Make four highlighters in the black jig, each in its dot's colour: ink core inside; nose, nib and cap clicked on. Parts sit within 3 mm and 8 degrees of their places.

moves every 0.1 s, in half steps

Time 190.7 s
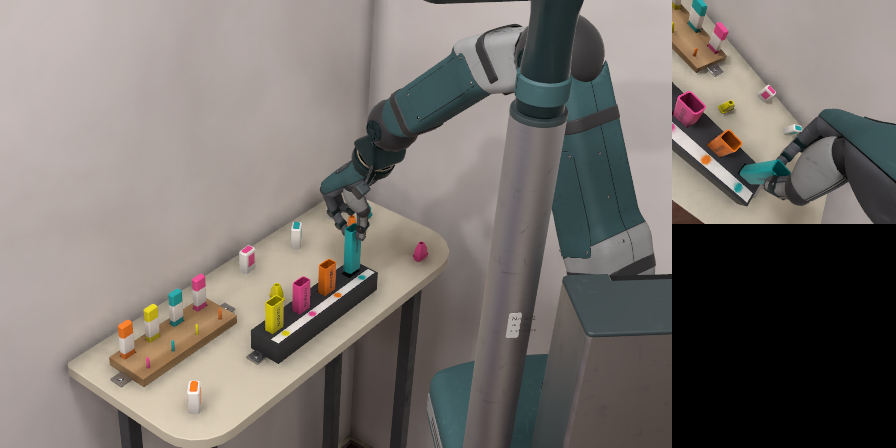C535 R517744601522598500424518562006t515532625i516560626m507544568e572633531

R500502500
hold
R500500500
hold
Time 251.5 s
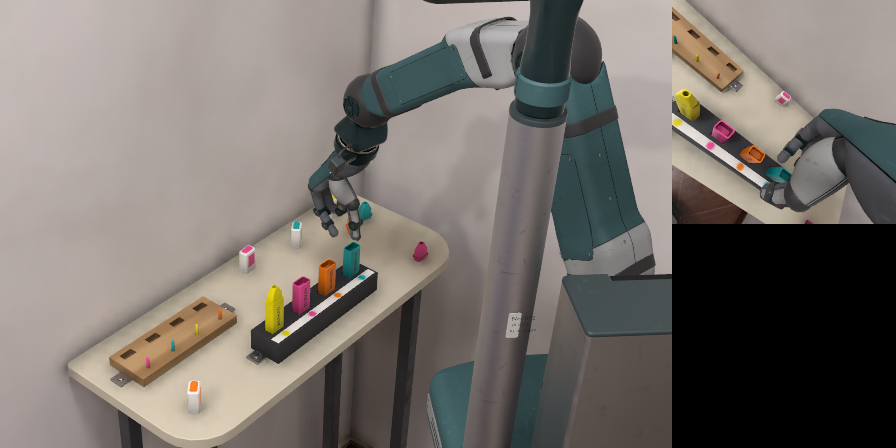C535 R516738593530593479432536564019t515523625i516570625m507544574e571633528

R586534595490502484500
R586534595488500484500
R586534595489500486500
R583532589489500488500
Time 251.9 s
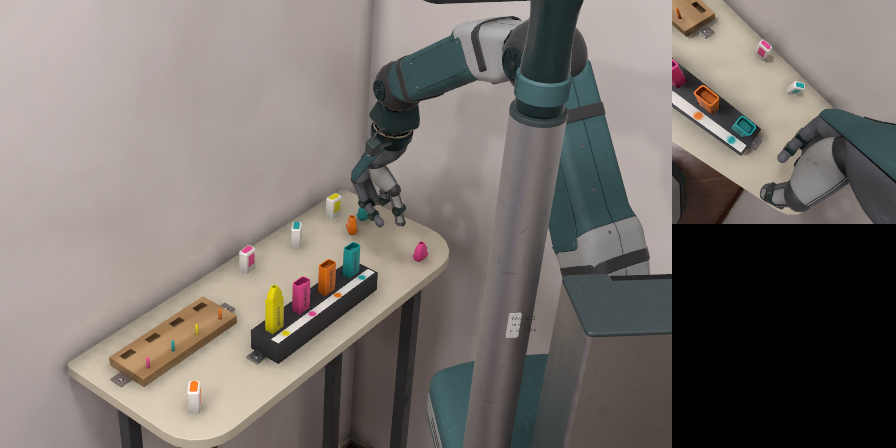C535 R534744612539587470437549560019t515523625i516570625m507544574e570640543

R575530581488498491500
R560530564490498492500
R544534547493498496500
R527538529
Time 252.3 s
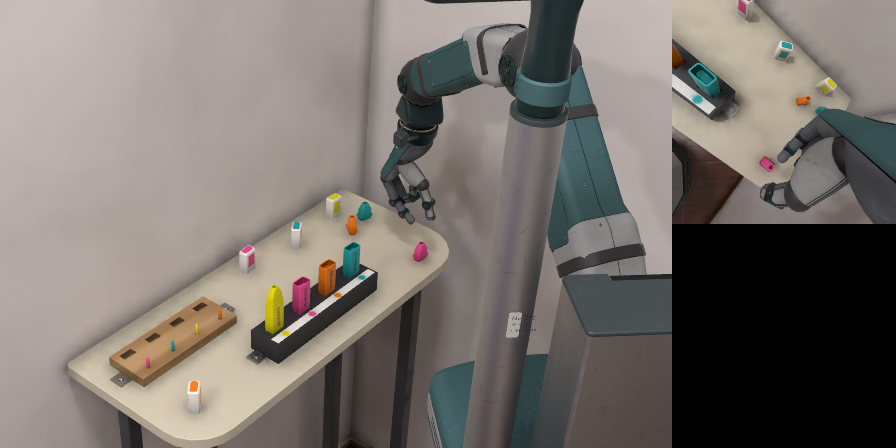C535 R545751624543583464439556556019t515523625i516570625m507544574e572649556

R514540515
R506530507500500500500
R502518501
hold
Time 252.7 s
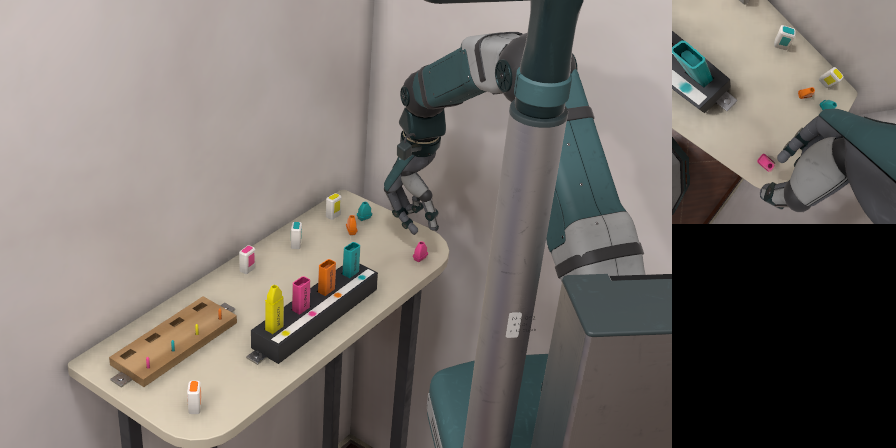C535 R547757626544583464439556556019t515523625i516570625m507544574e572652560

hold
hold
R500506500
R498516500
R498526500
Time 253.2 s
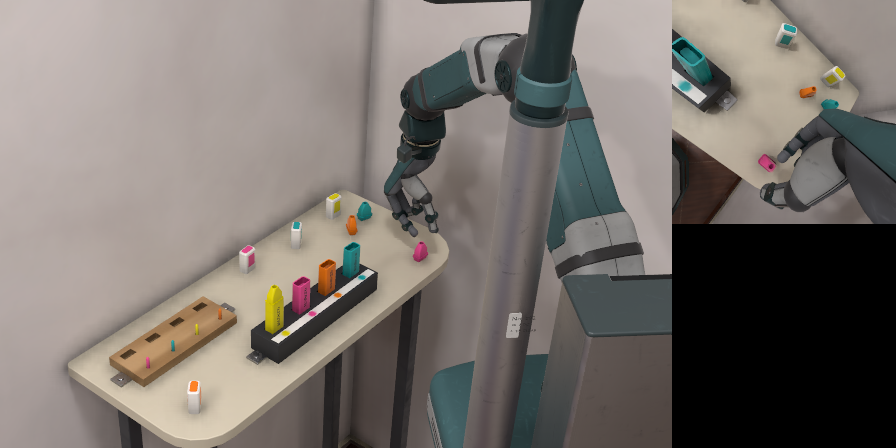C535 R547758626544583464439556556019t515523625i516570625m507544574e571653560

R500532500500498500500
R502534500
R500530500t500503500
R500522500t500507499i500496499m500499499
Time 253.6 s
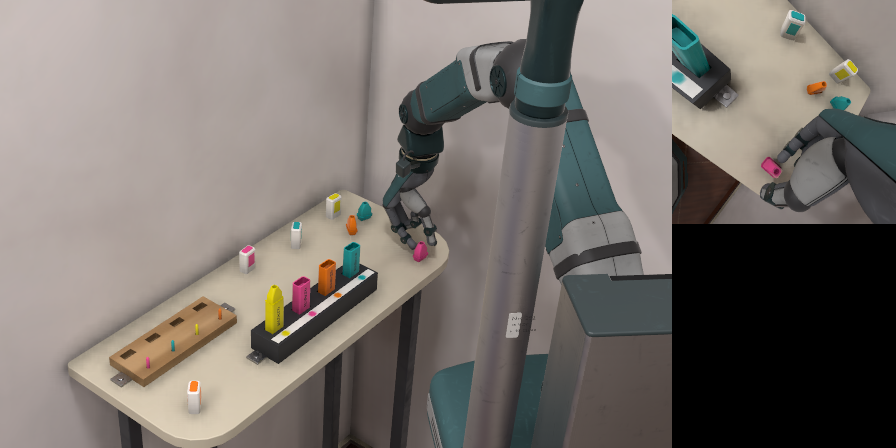C535 R547765626544583465438556555019t515523625i516570625m507544574e571656563

R500514500t500503500i500497500m500499500
R500508500t500504499i500497499m500500499
R500506500t500499500i500502500m499500500
Ri499500500
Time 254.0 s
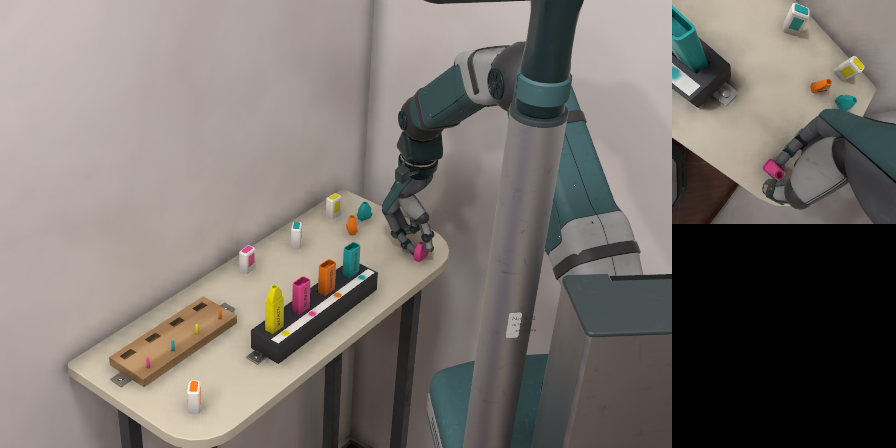C535 R547768626544583465438556555012t515528624i516567625m506544574e570657563

Rm500500501
Rt500504500i500497500
Ri500496500
Rt500505500
Rt500504500i500496500
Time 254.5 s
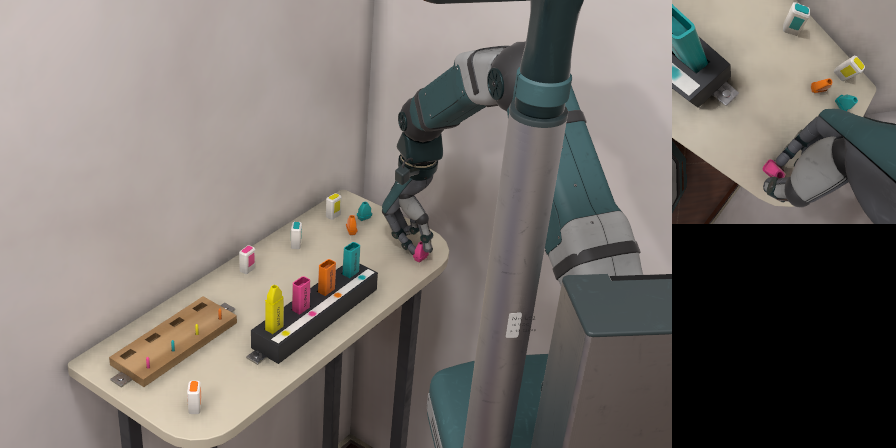C535 R547768626544583465438556555008t515531624i515564625m506543574e570657563

Rt500504500i500496500
Rt500504500i500496500
Rt500504500i501496500
Rt500499500i501495500
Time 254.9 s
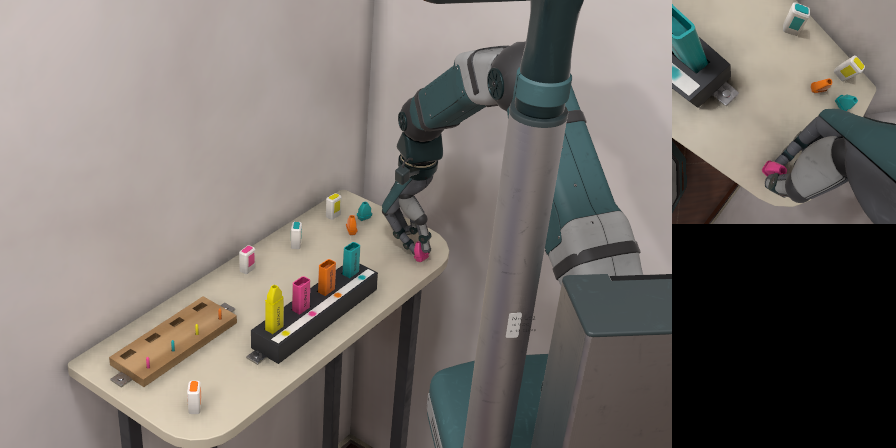C535 R547768626544583465438556555003t515535625i515561625m506543574e570657563

Rt500503499i500497499m500500499
Rm500500497
Rt500507499i500497499
R500494500m500500497
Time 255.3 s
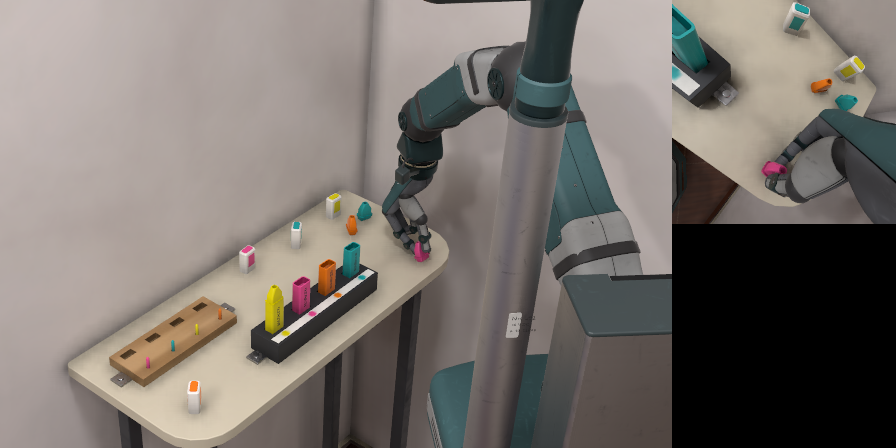C535 R547768626544583465438556555002t515535624i516560625m507544572e570657563

R500488500t501505499m500500497
R500482500t501504499i501495499m500500497
R500478500
R500480500
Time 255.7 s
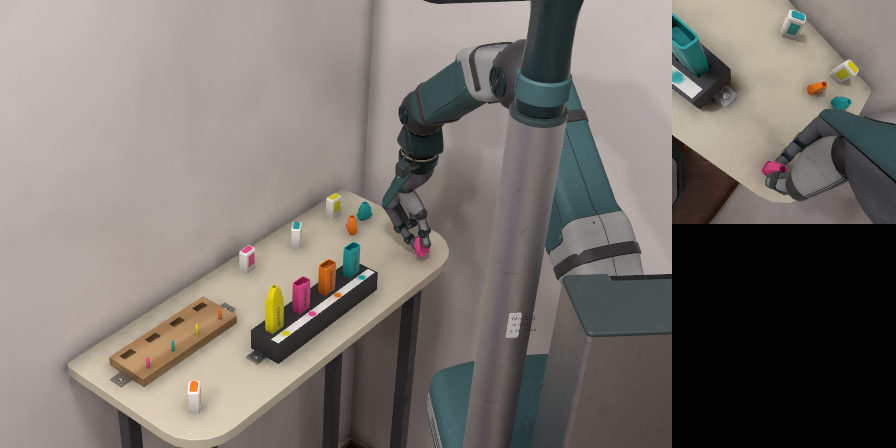C535 R546764626544583465438556555001t515536625i516560626m507544569e571655562

R500486500
R500492500
hold
hold
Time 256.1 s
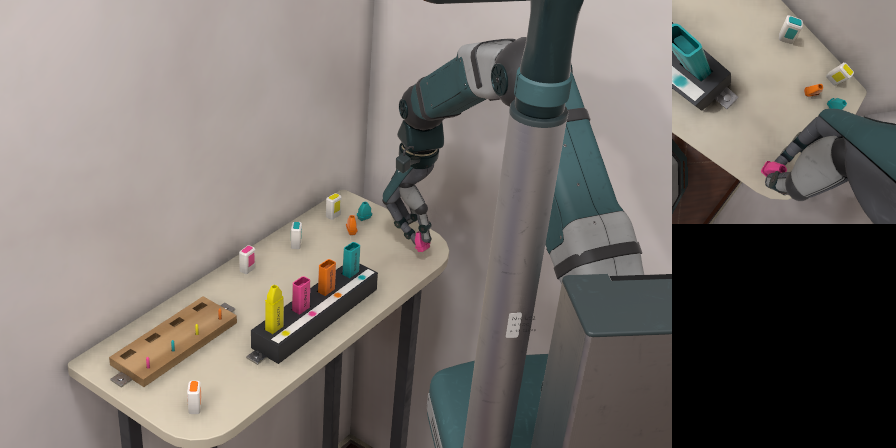C535 R546762626544583465438556555001t515536625i516560626m507544569e571655562

hold
R500490500t501507497i501492497m500500499
R497474497t501511496i502488496m500500497
R486446485502500501500i502488496
R469426466507500504500m500500497
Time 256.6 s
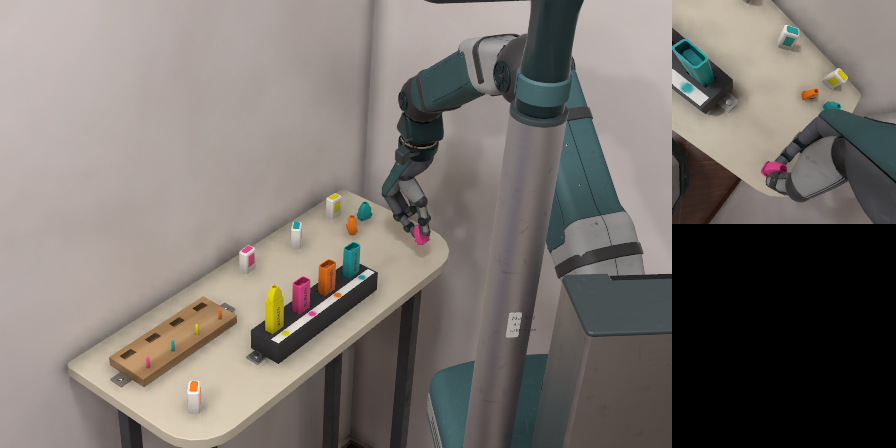C535 R546758625544583465438556555000t516536624i516559625m507544567e571651558

R445426439512500507500t501511497m500500497
R423442417515498511500m500501498
R412460406518498514500
R409474402516498517500
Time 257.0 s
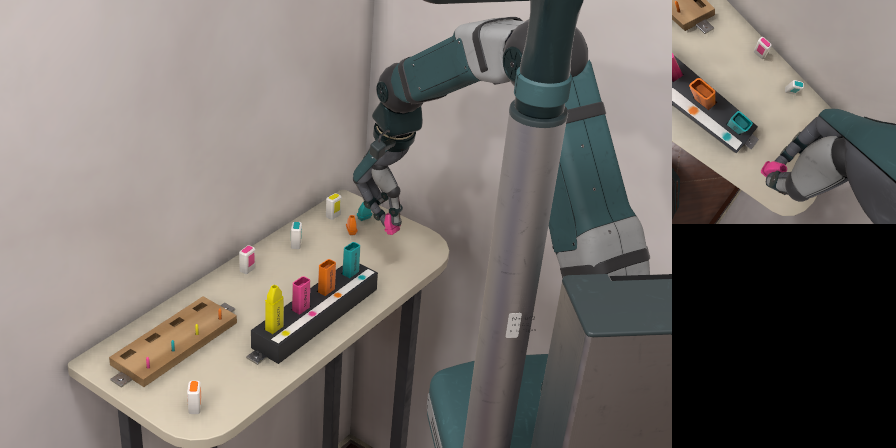C535 R530744609537590476434544561000t515537624i516559625m507545564e571639541

R407478401515496519500
R407480401513496522500
R409482402511494522500
R417484411509494520500
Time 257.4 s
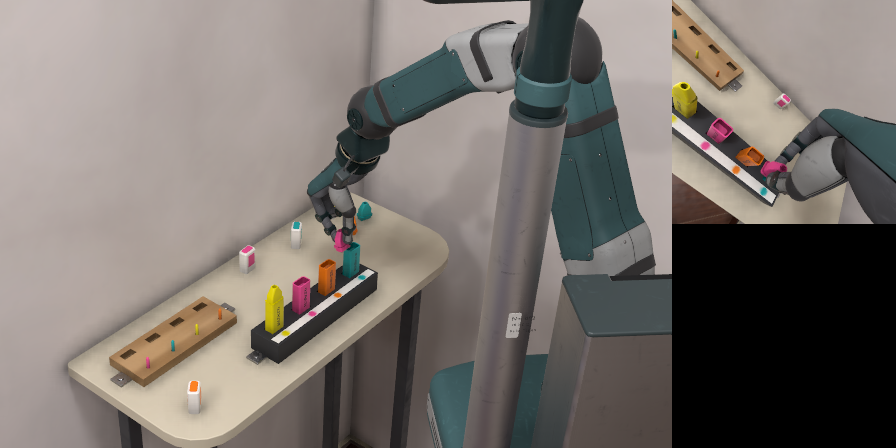C535 R511740589525596487426527562000t515537624i516559626m507545564e571632527

R432486428506496517500
R448490444503498514500
R467494465502498510500
R483498481
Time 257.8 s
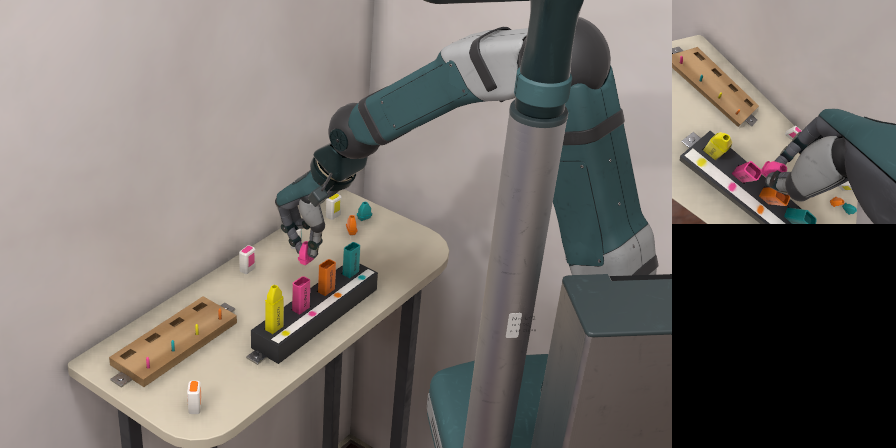C535 R499737578515598492422517561000t515537624i516559626m507545564e571630521

R492500492
hold
R498500499
hold
